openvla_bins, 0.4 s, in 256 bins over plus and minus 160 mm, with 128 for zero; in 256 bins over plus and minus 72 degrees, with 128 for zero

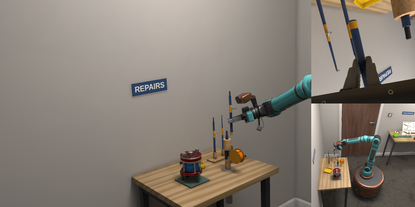R 398 92 1797, -92 31 24, -18 21 -96, 12. Base. Camera 722, -8 -98 -20

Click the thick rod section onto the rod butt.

101 105 74 128 128 129 0 128 128 128
